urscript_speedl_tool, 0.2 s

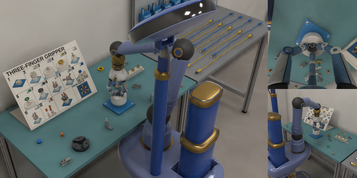R -68 1082 1395, 0 100 0, -73 0 68, 26, tips 0 -21 147, 18 11 147, -18 11 146. Base. Camera 1170, 1 61 80, 100 -1 0

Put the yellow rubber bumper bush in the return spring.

speedl(in_tool([0.000, 0.000, -0.015, 0.00, 0.00, 0.00]), a=5)
rq_move(208)
set_thumb([0.000, 0.000, 0.000])
set_index([0.000, 0.000, 0.000])
set_middle([0.000, 0.000, 0.000])
set_base([0.000, 0.000, 0.00])
